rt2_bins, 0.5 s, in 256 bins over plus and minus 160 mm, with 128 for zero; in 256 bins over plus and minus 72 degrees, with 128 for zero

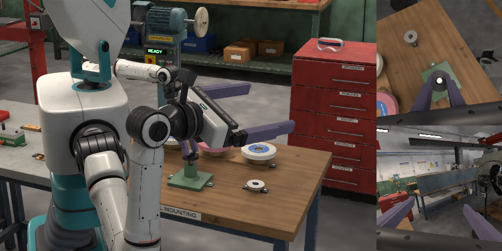R 354 -433 504, 95 29 -7, 26 -92 -28, 128. L 401 239 116, 19 -33 -93, -86 -50 1, 31. Base. Camera -67 -1345 864, 26 89 -37, 96 -28 -1

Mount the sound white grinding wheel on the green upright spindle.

0 128 128 128 128 128 128 0 128 128 114 128 128 128 213 128 128 128
